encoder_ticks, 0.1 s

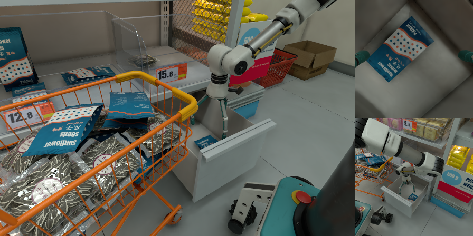R joints 53 60 -87 108 42 -60 -22, 446 -313 294, -4 -3 -100, 9 100 -3, 158, tips 0 -85 200, 74 43 200, -74 43 200. Torso joints 107. Base. Camera 175 374 835, 45 -68 -58, -82 -58 5
2650,2725,1053,3279,2531,1366,1794,158,0,-85,200,74,43,200,-74,43,200,107,0,0,2048

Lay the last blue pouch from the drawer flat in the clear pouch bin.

2605,2655,1049,3125,2500,1442,1876,158,0,-85,200,74,43,200,-74,43,200,108,0,0,2048
